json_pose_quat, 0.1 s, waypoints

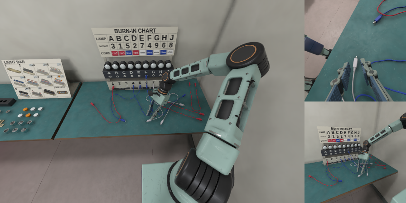R 424 112 57, -30 40 -86, 80 60 0, 30. Camera -3 130 708, 64 -4 -77, -6 -100 0
{"arm": {"position": [0.424, 0.112, 0.057], "rotation": [0.234, -0.434, -0.862, -0.116], "gripper": 0.030}}

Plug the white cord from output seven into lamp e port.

{"arm": {"position": [0.420, 0.114, 0.049], "rotation": [0.223, -0.482, -0.837, -0.130]}}
